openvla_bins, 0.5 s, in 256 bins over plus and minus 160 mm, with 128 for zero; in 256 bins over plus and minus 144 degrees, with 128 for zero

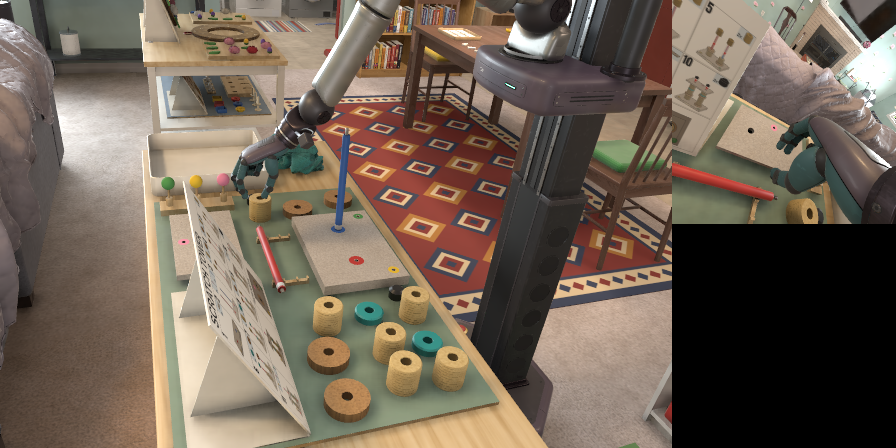R -183 -72 1265, -16 86 49, -98 -7 -21, 28, tips 15 25 125, 23 68 126, 6 69 125, -10 40 66, -21 39 60. Base. Camera 773, 8 -86 -51

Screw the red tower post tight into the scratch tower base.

142 175 134 126 124 122 76 128 128 128 128 128 128 128 128 128 128 128 128 128 128 128 128 128 128
